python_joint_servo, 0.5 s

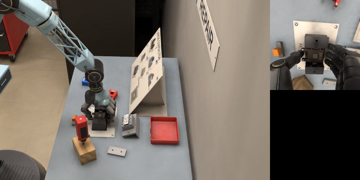R joints -4 35 7 113 -7 31 7, 663 103 40, 3 1 -100, 99 14 3, 73, tips 0 -49 176, 30 47 178, 0 47 178, -30 47 178. Torso joints 514. Base. Camera 998 -977 1186, -11 75 -66, 99 16 1
arm.servo_j([-0.072, 0.604, 0.118, 1.968, -0.122, 0.548, 0.126])
arm.gripper.move(0.073)
arm.move_thumb(0.000, -0.049, 0.176)
arm.move_index(0.030, 0.047, 0.178)
arm.move_middle(0.000, 0.047, 0.178)
arm.move_ring(-0.030, 0.047, 0.178)
torso.move(0.514)
base.move(0.000, 0.000, 0.000)

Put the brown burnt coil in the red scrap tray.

arm.servo_j([-0.072, 0.603, 0.118, 1.969, -0.122, 0.547, 0.126])
arm.gripper.move(0.046)
arm.move_thumb(0.000, -0.032, 0.176)
arm.move_index(0.030, 0.042, 0.178)
arm.move_middle(0.000, 0.036, 0.179)
arm.move_ring(-0.030, 0.043, 0.178)
